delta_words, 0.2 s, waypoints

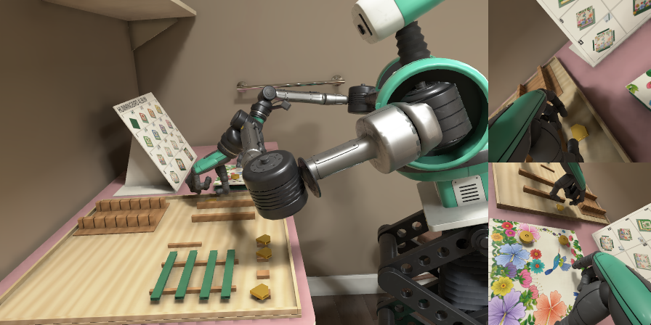R 1 337 1287, 1 100 1, -74 1 -67, 72, tips 15 -12 123, 16 106 124, 6 43 75, -10 40 67, -22 39 60. L -118 359 1024, -6 100 0, 99 6 -13, 23, tips 17 -20 106, 16 -73 107, 6 -44 74, -10 -40 66, -21 -39 59. Base. Camera 385, -2 26 97, 100 7 0

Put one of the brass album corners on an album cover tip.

R up 1 tipaway 0 close 1t500500500i500500500m500500501r500500501l500500500 L down 2 tipright 1t500501500i500501500m500500501r500500501l500500501 B500500500
